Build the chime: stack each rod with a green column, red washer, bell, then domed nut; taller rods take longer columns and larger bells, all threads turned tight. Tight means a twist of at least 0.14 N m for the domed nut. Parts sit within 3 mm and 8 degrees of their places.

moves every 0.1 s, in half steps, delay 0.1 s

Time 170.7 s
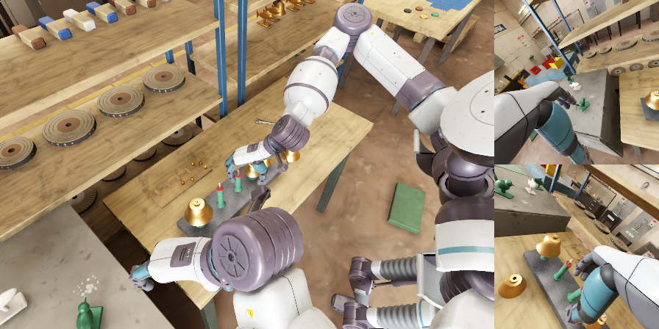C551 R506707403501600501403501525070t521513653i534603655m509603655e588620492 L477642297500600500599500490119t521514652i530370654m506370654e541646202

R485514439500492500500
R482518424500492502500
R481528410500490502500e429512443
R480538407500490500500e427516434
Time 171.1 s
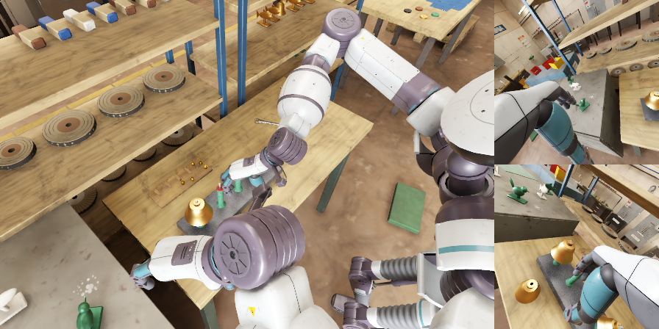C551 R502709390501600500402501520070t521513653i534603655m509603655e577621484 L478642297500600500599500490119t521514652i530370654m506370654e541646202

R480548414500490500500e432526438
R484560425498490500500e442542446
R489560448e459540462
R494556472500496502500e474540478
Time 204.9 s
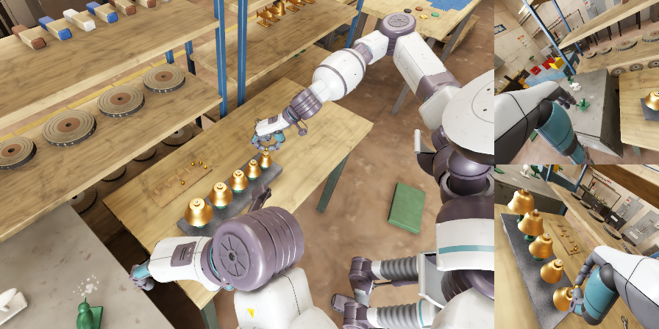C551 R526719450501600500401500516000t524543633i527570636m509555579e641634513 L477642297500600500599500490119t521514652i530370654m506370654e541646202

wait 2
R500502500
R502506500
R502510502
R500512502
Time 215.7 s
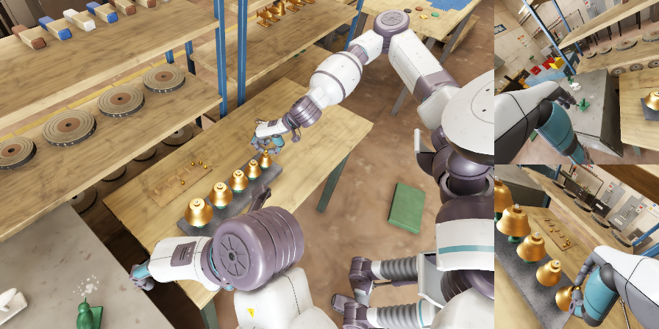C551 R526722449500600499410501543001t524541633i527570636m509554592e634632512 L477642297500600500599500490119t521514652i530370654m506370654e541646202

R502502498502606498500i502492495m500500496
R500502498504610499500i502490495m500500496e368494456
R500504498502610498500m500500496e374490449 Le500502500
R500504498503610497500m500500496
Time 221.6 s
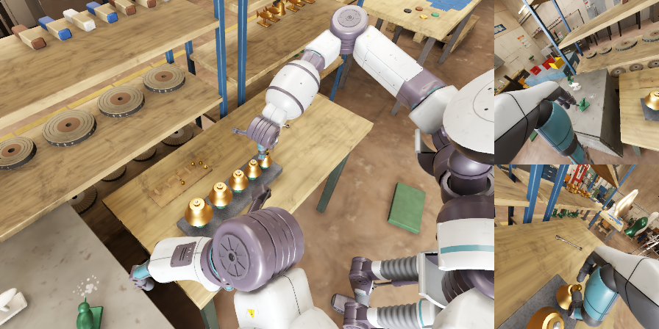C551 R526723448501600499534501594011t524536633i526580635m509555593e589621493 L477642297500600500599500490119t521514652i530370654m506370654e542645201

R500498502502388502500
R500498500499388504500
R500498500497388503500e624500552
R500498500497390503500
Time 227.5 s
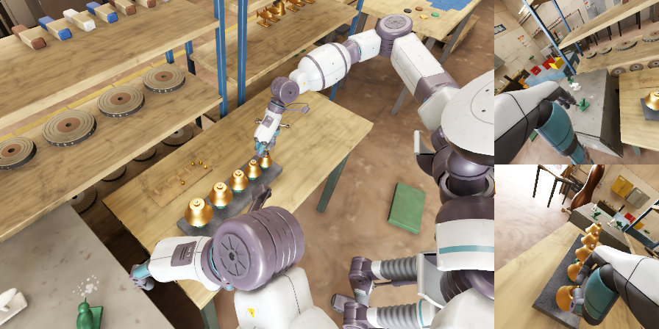C551 R525722449500600499434500425000t524542633i528570636m509556578e638636513 L477642297500600500599500490119t521514652i530370654m506370654e541646202

R502504500502494500500
R502504500500492500500
R500502500500476502500t500498500i500501500
R500500500500456500500t500498500i500502500
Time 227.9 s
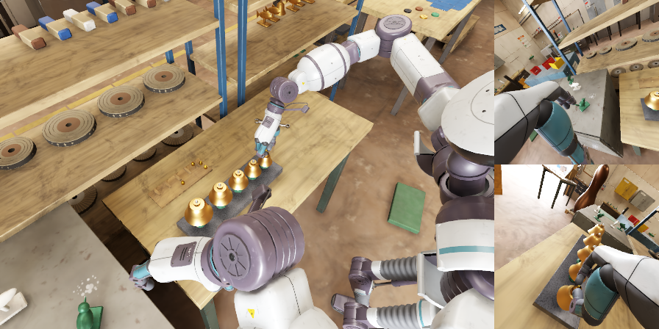C551 R525723449500600500439500421002t524541633i528571636m509556578e638636513 L478642297500600500599500490119t521514652i530370654m506370654e541646202

R500502500500432500500t500494500i499507500m500500501
R498502500500416500500t500494500i498511499m500499507
R498502500500402498500t500496500i498508499m500498509e406510479
R498500498501394496500t501500500i499503500m500498509
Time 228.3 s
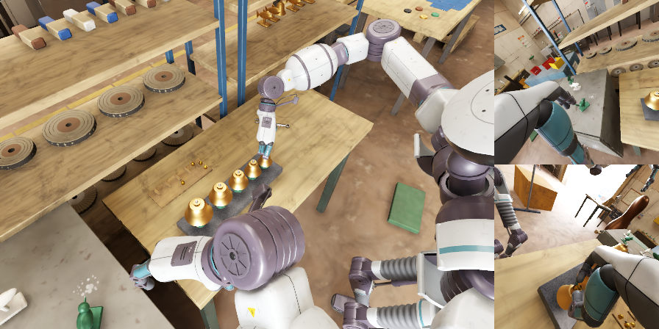C551 R526723449499600500486500401011t524536633i526580635m509555583e629640512 L478642297500600500599500490119t521514652i530370654m506370654e541646202

R498498498501390496500t500501500m500500507e384496462
R499500496500388498500t500501500m500501505
R498498498502388498500i500499500
R500502498505388497500e406490454
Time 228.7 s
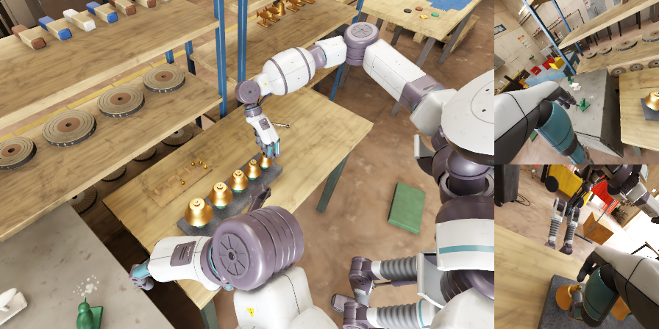C551 R526723448498600498561499421011t524536633i526581635m509554592e608640505 L477642297500600500599500490119t521514652i530370654m506370654e541645202

R500500500505388497500m500500501
R500500498505388497500e433482460
R500498498504388499500e441460460
R502498500504390499500e456442466
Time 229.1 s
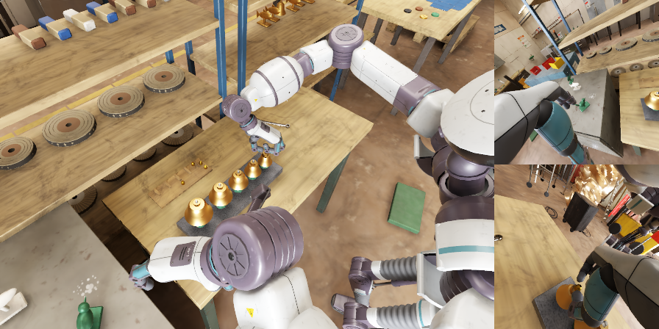C551 R526723448500600498600500490011t524536633i526580635m509555593e592638497 L477642297500600500599500490119t521514652i530370654m506370654e541646202

R502498500504390499500e476466480
R502498502504388501500
R500500502502388500500
R500498502502388502500e519470506
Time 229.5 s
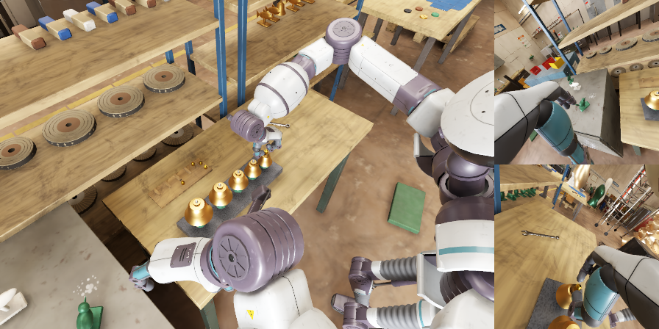C551 R527723448501600498575500566011t524536633i526580635m509555593e586632493 L477642297500600500599500490119t521514652i530370654m506370654e541646202

R500498502502390502500
R500496500502390502500
R502500500502388502500e568476534
R500498502501388504500
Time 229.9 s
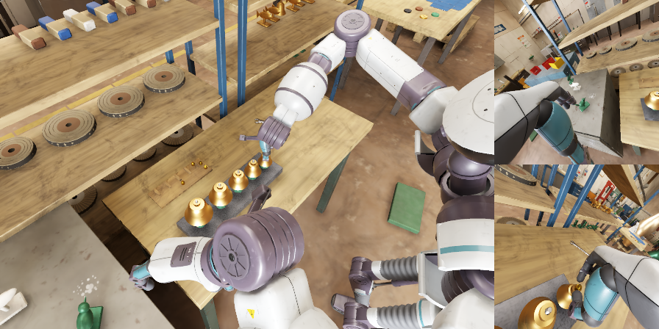C551 R526723448502600499505501600011t524536633i526580635m509555593e593626497 L478642297500600500599500490119t521514652i530370654m506370654e542645201

R502498502499388504500e610488549
R500496502497388503500
R500498500497392503500e627504545
R502500500497396503500
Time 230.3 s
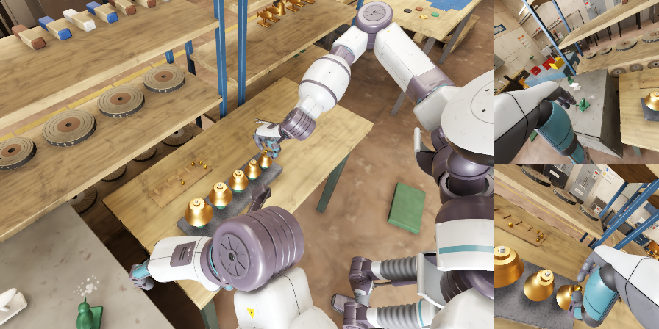C551 R526723449502600500431501572011t524536633i526580635m509555593e613623505 L477642297500600500599500490119t521514652i530370654m506370654e541646202

R498496500497406503500e614526532
R498498500497424503500e596552528
R500498502495450503500e566552517
R499498504495478503500
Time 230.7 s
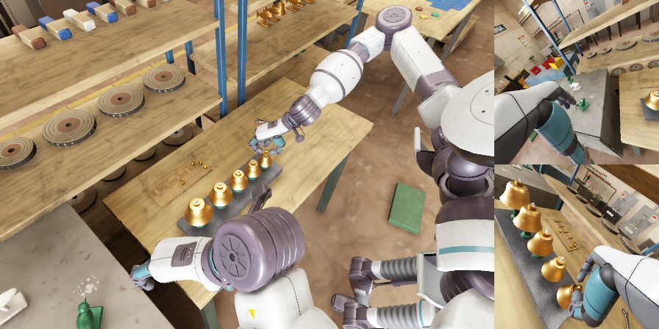C551 R526723449502600501402501519011t524536633i526580635m509555593e634628512 L478642297500600500599500490119t521514652i530370654m506370654e541646202

R498498502497494503500
hold
R500500498
Rt500502500i500497500
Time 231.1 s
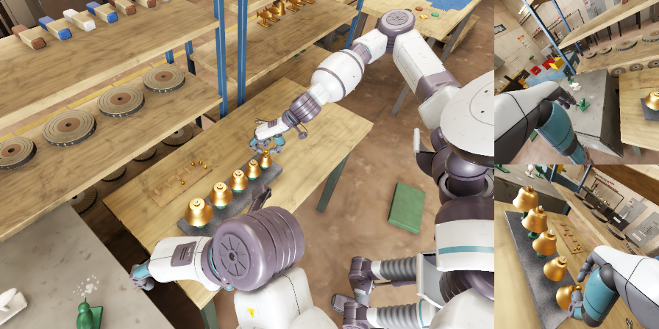C551 R526723449500600500401500513011t524536633i526580635m509555593e639632513 L477642297500600500599500490119t521514652i530370654m506370654e541646202

Rt500504500i500495500
R500500502500502500500i501495500
Rt500503500i501495500
R498498500500502500500t500502500i501495500
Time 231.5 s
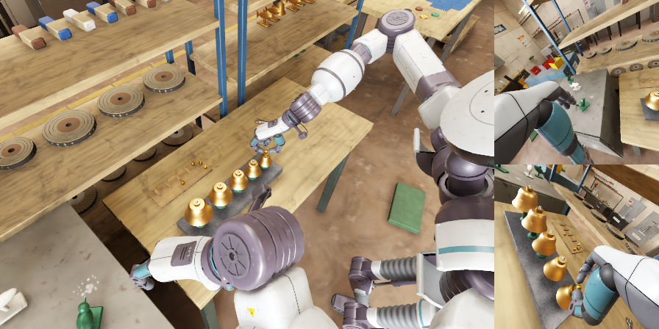C551 R526723449500600500401500514005t524540633i527575635m509555593e639632513 L478642297500600500599500490119t521514652i530370654m506370654e541646202

R498498500500504500500t500502500i500495500
R498500500500508500500t500503500i500495500
R500502500500514500500t500504500i500495500
R500502500500528500500t500500499i500499500
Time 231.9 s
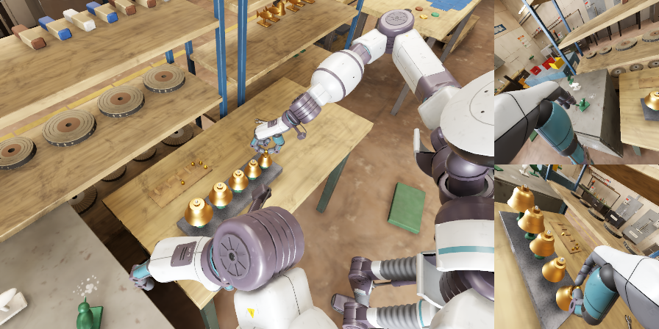C551 R526723449500600500402500519000t524541634i527570636m509555593e638632513 L478642297500600500599500490119t521514652i530370654m506370654e541646202

R500502500500548500500t501503498i501497498m500500499
R500502500500570498500t501504498i501496497m500500496e429496488
R502502500500592498500t501506498i501494497
R502502498502604498500m500500496e376488466
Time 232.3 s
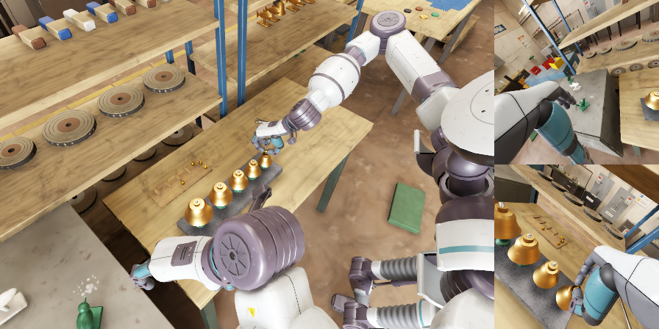C551 R526723449501600499417501556000t524542633i527570636m509555590e630632512 L478642297500600500599500490119t521514652i530370654m506370654e541646202

R502504498502610498500i501494497m500500496
R502504498502610498500t500506498i501493497m500500496
R501504496503610497500t501507497i502492496m500500496e388508452
R503506497503610495500e392476443
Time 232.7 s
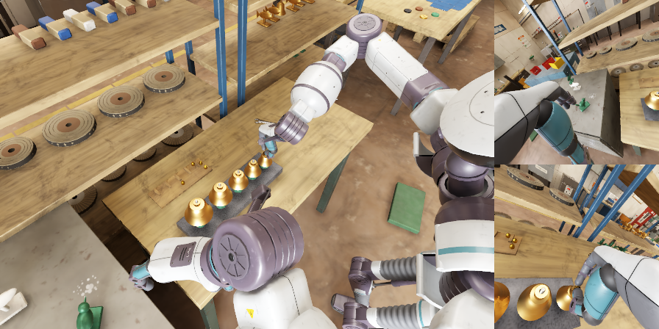C551 R526723449499600498481502598000t524542633i527570636m509555585e607632505 L477642297500600500599500490119t521514652i530370654m506370654e541646202

R501506496503610497500t501508497i502491495m500500497e408472444
R501504496503610497500
R501504496501608496500t501509497i501490495m500501497e456524476
R500506498501608496500
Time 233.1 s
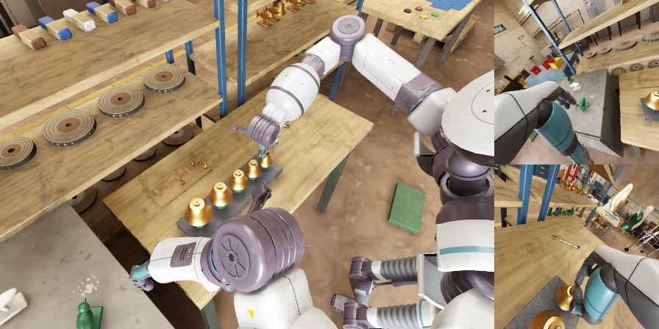C551 R527723448499600499558501582000t524543633i528570636m509555582e590630496 L477642297500600500599500490119t521514652i530370654m506370654e541646202

R501506496500610498500e487528495
R499506496498610498500m500500498
R499506496498610498500e514522511
R498506498498610498500
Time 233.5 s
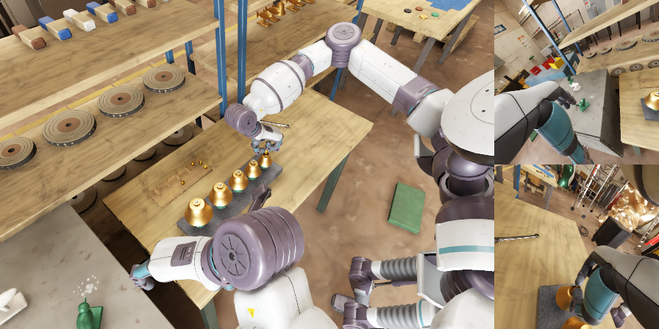C551 R527723448500600500599500516000t524542633i527570636m509556579e588636495 L477642297500600500599500490119t521514652i530370654m506370654e541646202

R498506498498610500500
R498506498498610500500e562518536
R498506498498610500500
R498506500498610500500e585510542
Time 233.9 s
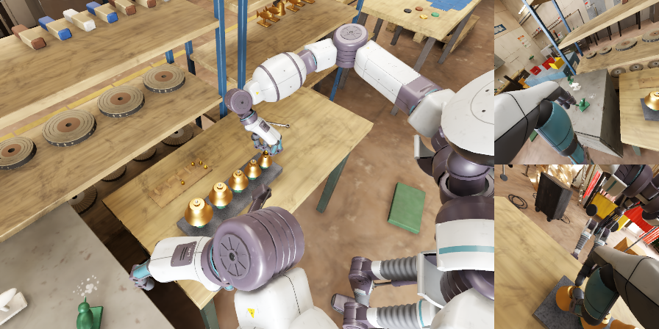C551 R526723448500600501580500440000t524542633i527570636m509556579e596639500 L478642297500600500599500490119t521514652i530370654m506370654e541646202

R498506500498610502500
R498506500498610502500e602502539
R498506502498610502500
R498506502498606502500
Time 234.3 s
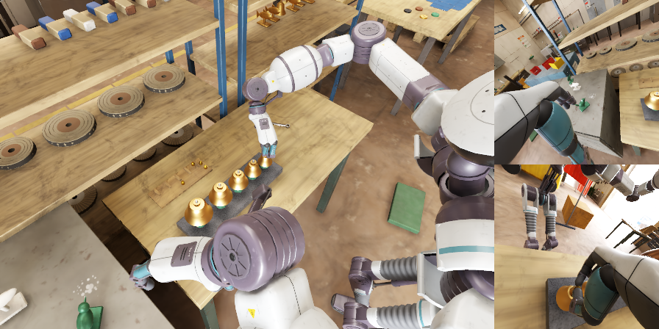C551 R526723448501600501514501401000t524542633i527570636m509556579e614640508 L478642297500600500599500490119t521514652i530370654m506370654e541646202

R500506502498600502500
R500506502497590503500e584486517
R500506500497572503500 Le500500500
R500504500497550503500
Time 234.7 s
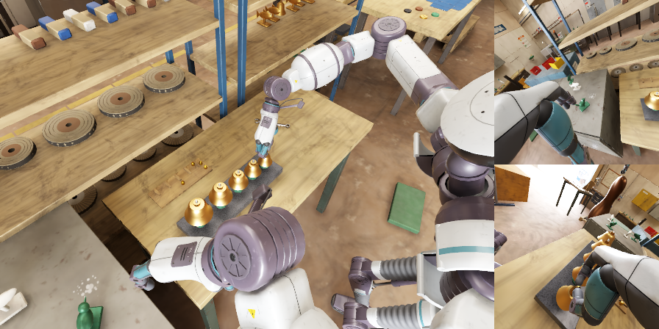C551 R525723448501600500448501415000t524542633i527570636m509556579e633638513 L478642297500600500599500490119t521514652i530370654m506370654e541646202

R500504500498526502500
hold
hold
R500500500500500500500
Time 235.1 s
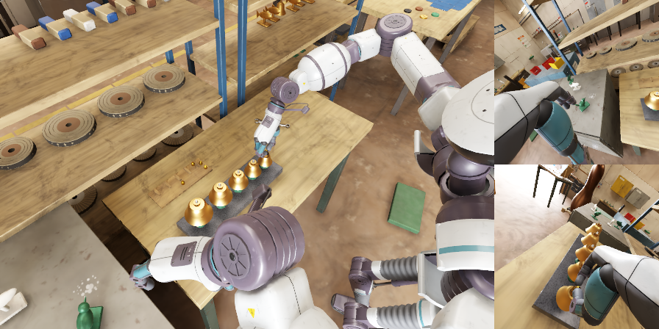C551 R525723448500600499434500425000t524542633i527569636m509556579e638635513 L478642297500600500599500490119t521514652i530370654m506370654e541646202

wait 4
R500504500t501505498i501495497
R502506500502498500500t500499500i500499500
R502506500502494500500i500501500
R502506500500490500500i500501500
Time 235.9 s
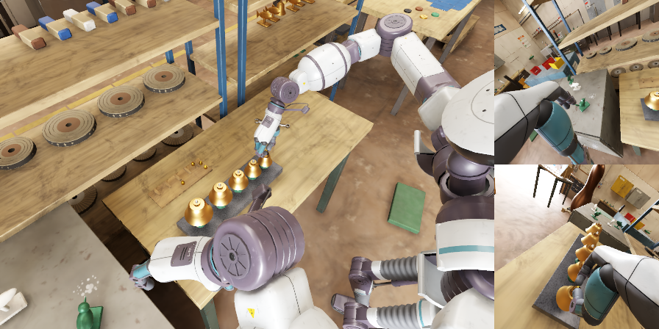C551 R525723448500600500434500424000t524542633i527570636m509556579e638635513 L478642297500600500599500490119t521514652i530370654m506370654e541646202

R500504502500474500500t500498500i500502500
R500502502500456500500i500502500
R500500500500434500500t500495500i499505500m500500501
R498502500498416500500t500493501i498511499m500499506
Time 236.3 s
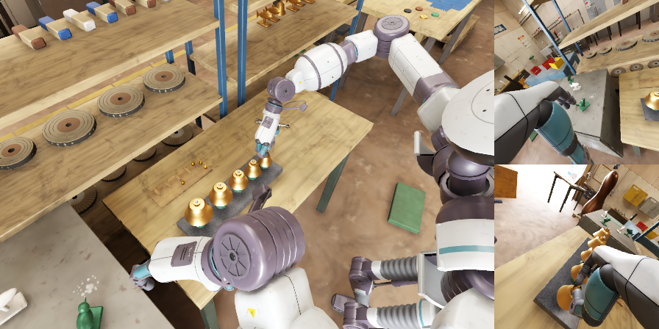C551 R526723449500600500450500414003t524540633i527572636m509556579e635637513 L478642297500600500599500490119t521514652i530370654m506370654e541646202

R498500498498402498500t501495500i499511498m500498509e408510479
R498500498500394498500t501499500i500505499m500498509
R498498498500388498500t500502500i500499500m500500507e386494462
R499500496501388496500m500501505
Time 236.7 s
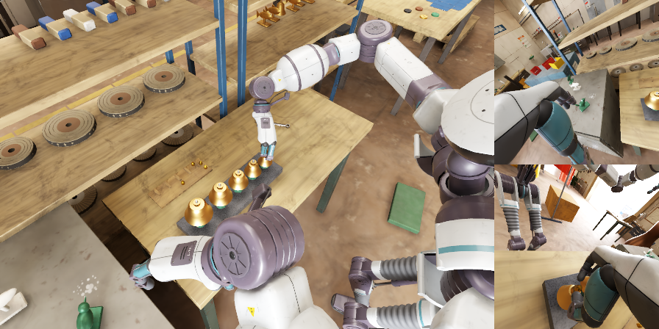C551 R526723448499600499515500401013t524535633i526583635m509553587e618640509 L477642297500600500599500490119t521514652i530370654m506370654e541646202

R498498498502388498500t500501500
R500502498504388499500
R500500500504388499500e418482455
R500500498505388497500m499500501
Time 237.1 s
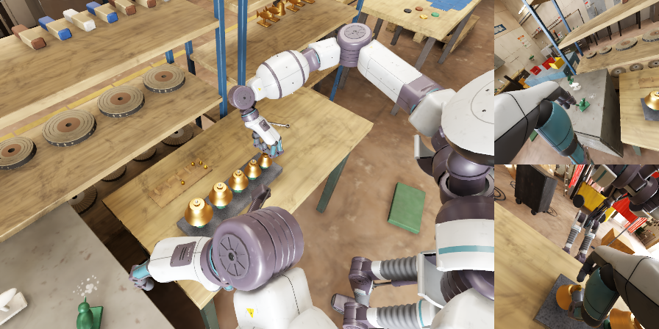C551 R526723448499600498582500443011t524536633i526580635m509554592e599639501 L477642297500600500599500490119t521514652i530370654m506370654e541646202

R500496498504388499500e441460460
R502500498504388499500m500500501e455450465
R502498500504390501500e473452475
R502498502504390501500
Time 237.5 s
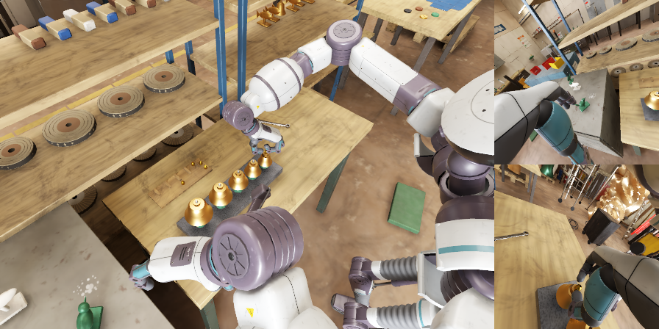C551 R526723448500600498598501521011t524536633i526580635m508554593e587632494 L477642297500600500599500490119t521514652i530370654m506370654e541646202

R500498502504388501500e503470497
R500498502502388500500
R500498500502388500500e533468516
R500498500502390502500
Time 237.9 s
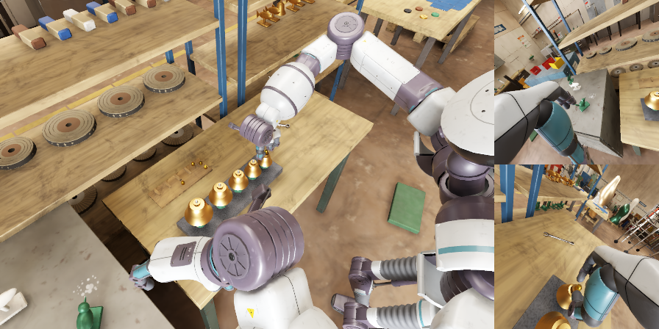C551 R526724448501600499553501585011t524536633i526580635m509554593e588626493 L477642297500600500599500490119t521514652i530370654m506370654e541646202

R500498500501390504500
R502500502499388504500
R500498502499388504500
R500498502499388504500
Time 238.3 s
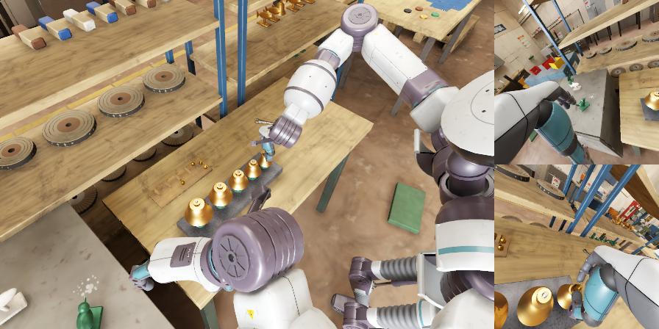C551 R526724448502600500475501597011t524536633i526580635m509554593e601622500 L477642297500600500599500490119t521514652i530370654m506370654e541646202

R500498500497390503500e633510548
R502498500497392503500
R500498498497404503500e614530532
R500498500497424503500e596552528
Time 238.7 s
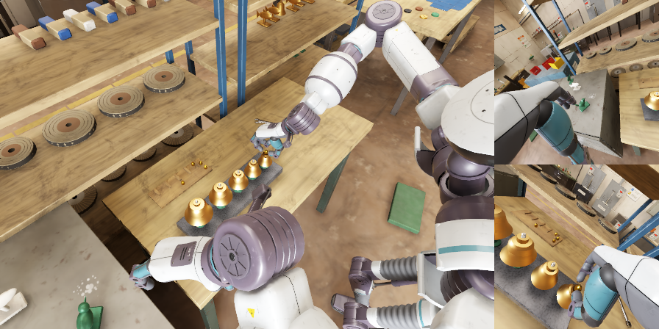C551 R526724449502600501413501549011t524536633i526580635m509554593e625624509 L478642297500600500599500490119t521514652i530370654m506370654e541646202

R498498502495452503500e562548516
R498498502495480503500
R498498500
hold
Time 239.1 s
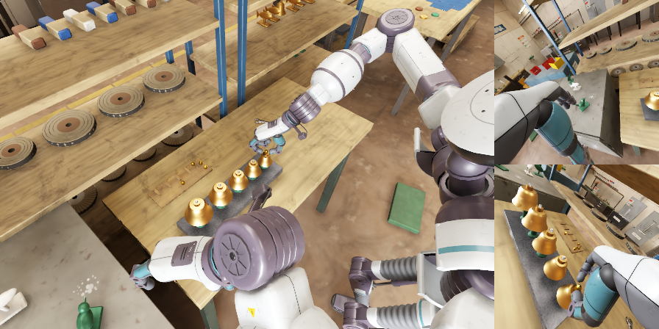C551 R526723449501600500401501514011t524536633i526580635m509554593e638631513 L478642297500600500599500490119t521514652i530370654m506370654e541646202

hold
Rt500503500i501496500
Rt500504500i501495500e503514503
R498500500500502500500i501495500
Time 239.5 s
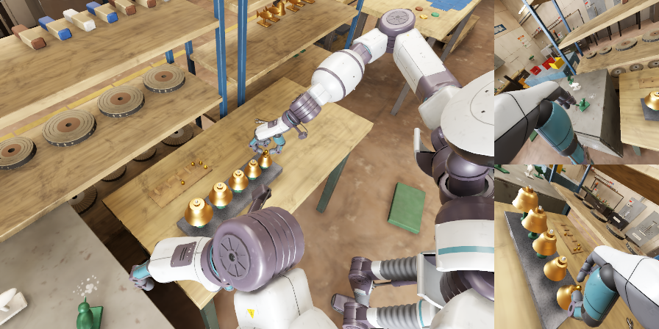C551 R526723449500600499401500514010t524537633i526580635m509554593e639631513 L477642297500600500599500490119t521514652i530370654m506370654e541646202

Rt500503500i500495500e501514504
R500500500500502500500i500495500
R500498500500504500500t500503500i500495500
R498496500500508500500t500503500i501495500
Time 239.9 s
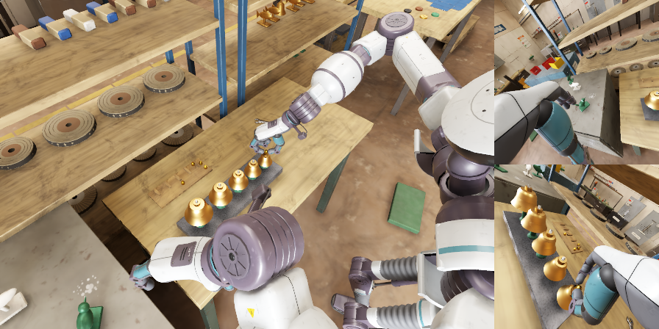C551 R526724449501600499401501515002t524541633i527573636m509554593e639634513 L477642297500600500599500490119t521514652i530370654m506370654e541646202

R500500500500514500500t500499500i501495500
R500502500500530500500t500501499i500498499
R500502500500550500500t501504498i501496497m500500497
R502504500500574498500t501505498m500499496
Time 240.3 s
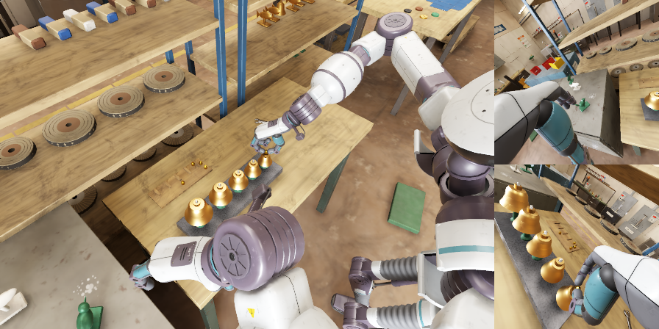C551 R526723449500600499404500527000t524541634i527570636m509554593e637634513 L478642297500600500599500490119t521514652i530370654m506370654e541646202

R502502500502594498500t501506498i501494497e395498476
R502504498502604498500t500507498i501493497m500500496e376496466
R502504498502608498500m500500496e370490457
R502504498503608497500i501492496m500500496e376490452
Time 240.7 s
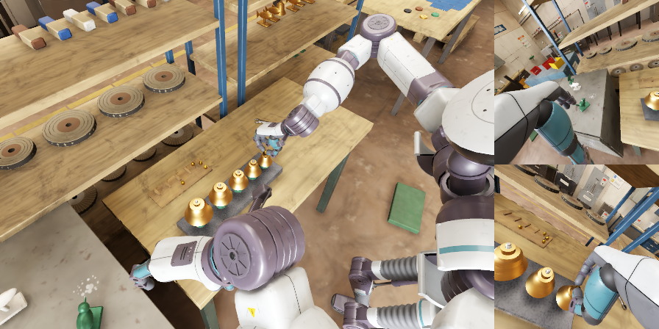C551 R526723449500600498438501578000t525542633i527570636m509554589e619634509 L478642297500600500599500490119t521514652i530370654m506370654e541646202

R502504498503608497500t501508497i502491495m500500496e388494450
R503506497503608497500e396468444
R503506497503608495500i502490494m500500497e405448440
R501506496503608495500t500509496m500501497e422452446
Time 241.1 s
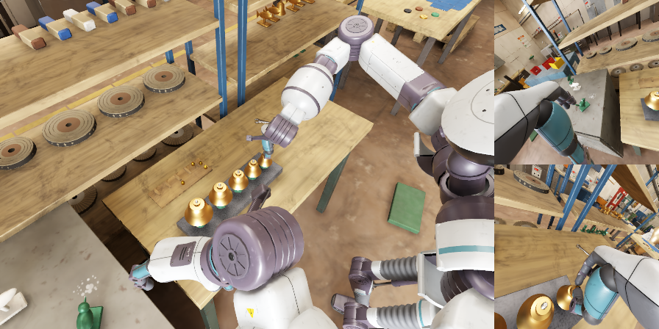C551 R527723449499600498512502599000t525543633i528570636m509554584e597631500 L477642297500600500599500490119t521514652i530370654m506370654e541646202

R501506496501608496500e443474461
R503506497501608496500
R503504497501608496500t501509497m500501498e487518495
R501506496500608498500
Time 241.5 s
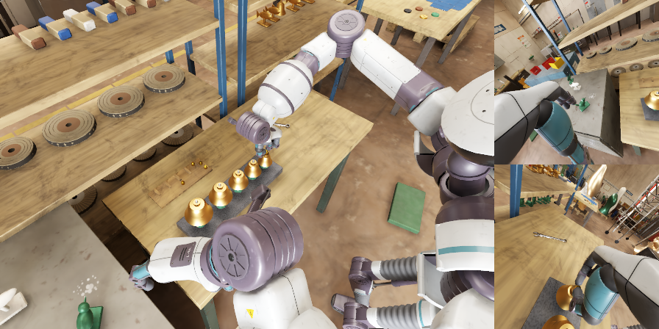C551 R527723448499600500579501562000t525543633i527571636m509555581e586625492 L477642297500600500599500490119t521514652i530370654m506370654e541646202

R501506496500608498500e513522513
R501506496498608500500
R500506498498608500500
R500506498498598500500
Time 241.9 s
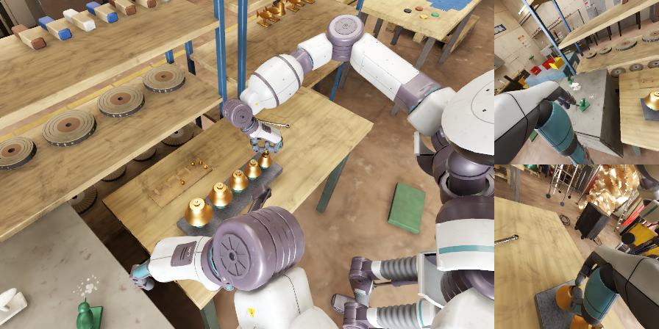C551 R526723448500600501599501488000t525542633i527570636m509556579e589630494 L477642297500600500599500490119t521514652i530370654m506370654e541646202

R500506498498580500500
R500506498498552500500
hold
hold
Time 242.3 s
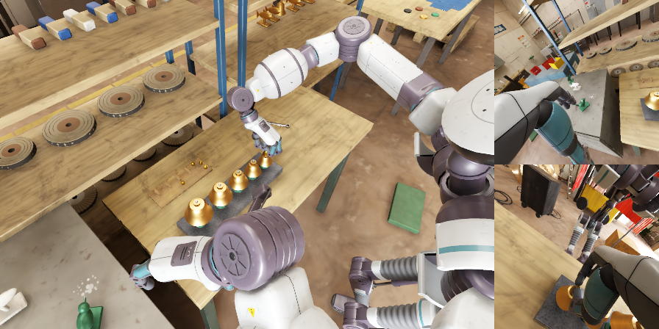C551 R526723448500600501577500436000t525542633i527570636m509556579e598633500 L478642297500600500599500490119t521514652i530370654m506370654e541646202

R498500500500500500500
hold
hold
hold
